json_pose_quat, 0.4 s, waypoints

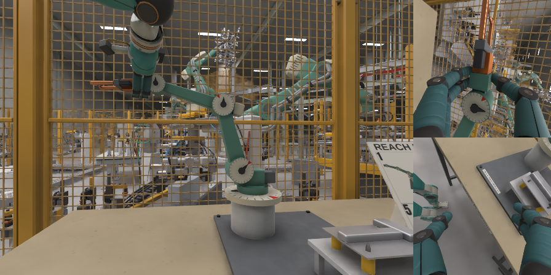R 366 -209 140, 25 60 -76, 96 -7 26, 109, tips 0 -64 145, 12 63 147, -12 63 147. L 594 371 423, 67 67 -32, 23 23 95, 29, tips 0 23 144, 12 -23 147, -12 -23 146. Base. Head 20 0. Camera 192 31 277, 94 34 0, 34 -94 0
{"right": {"position": [0.366, -0.209, 0.140], "rotation": [0.127, -0.656, -0.672, -0.319], "gripper": 0.109, "thumb": [0.000, -0.064, 0.145], "index": [0.012, 0.063, 0.147], "middle": [-0.012, 0.063, 0.147]}, "left": {"position": [0.594, 0.371, 0.423], "rotation": [0.223, 0.311, 0.752, 0.537], "gripper": 0.029, "thumb": [0.000, 0.023, 0.144], "index": [0.012, -0.023, 0.147], "middle": [-0.012, -0.023, 0.146]}, "base": [0.000, 0.000, 0.000], "head": [0.349, 0.000]}

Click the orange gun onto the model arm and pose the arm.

{"right": {"position": [0.366, -0.210, 0.140], "gripper": 0.110, "thumb": [0.000, -0.063, 0.146], "middle": [-0.012, 0.062, 0.146]}, "left": {"position": [0.595, 0.367, 0.316], "rotation": [0.358, 0.209, 0.820, 0.393], "gripper": 0.014, "thumb": [0.000, -0.009, 0.129], "index": [0.012, 0.004, 0.136], "middle": [-0.012, 0.004, 0.136]}}
